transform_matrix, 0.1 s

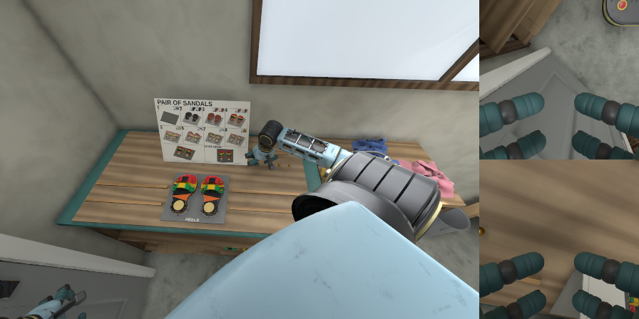R 400 -410 944, 19 -8 -98, 40 92 0, 21, tips 19 -19 109, 19 19 109, -19 19 109, -19 -19 109. L 343 315 962, 17 0 -98, -98 0 -17, 22, tips 19 19 109, 19 -19 109, -19 -19 109, -19 19 109. Base. Head -40 53. Camera 108 -49 1564, 46 -39 -80, -64 -77 0
right matrix: -0.898 0.396 0.193 0.400 0.388 0.918 -0.079 -0.410 -0.209 0.004 -0.978 0.944; gripper: 0.021; thumb: 0.019 -0.019 0.109; index: 0.019 0.019 0.109; middle: -0.019 0.019 0.109; ring: -0.019 -0.019 0.109
left matrix: -0.005 -0.985 0.174 0.343 -1.000 0.005 0.002 0.315 -0.002 -0.174 -0.985 0.962; gripper: 0.022; thumb: 0.019 0.019 0.109; index: 0.019 -0.019 0.109; middle: -0.019 -0.019 0.109; ring: -0.019 0.019 0.109
base: 0.000 0.000 0.000
head: -0.697 0.926

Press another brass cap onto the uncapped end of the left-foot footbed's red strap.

right matrix: -0.712 0.686 0.150 0.379 0.670 0.727 -0.148 -0.480 -0.211 -0.006 -0.978 0.942; middle: -0.019 0.018 0.108
left matrix: -0.004 -0.985 0.174 0.343 -1.000 0.005 0.002 0.315 -0.003 -0.174 -0.985 0.962; gripper: 0.021; middle: -0.019 -0.018 0.109; ring: -0.019 0.018 0.108
head: -0.695 0.926
